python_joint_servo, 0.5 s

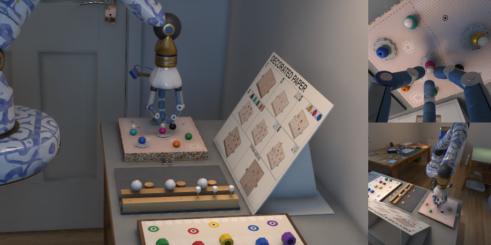R joints -51 46 -40 98 34 50 -34, 508 180 858, -1 -4 -100, 86 51 -3, 16, tips 0 -17 145, 13 8 145, -13 7 145. Torso joints 522. Base. Camera 254 -1365 1474, 18 91 -37, 98 -18 5
arm.servo_j([-0.893, 0.807, -0.694, 1.706, 0.593, 0.878, -0.586])
arm.gripper.move(0.016)
arm.move_thumb(0.000, -0.017, 0.145)
arm.move_index(0.013, 0.008, 0.145)
arm.move_middle(-0.013, 0.007, 0.145)
torso.move(0.522)
base.move(0.000, 0.000, 0.000)

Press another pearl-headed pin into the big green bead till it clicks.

arm.servo_j([-0.767, 0.720, -0.720, 1.788, 0.550, 0.869, -0.740])
arm.gripper.move(0.020)
arm.move_thumb(0.000, -0.019, 0.146)
arm.move_index(0.016, 0.009, 0.147)
arm.move_middle(-0.015, 0.009, 0.146)
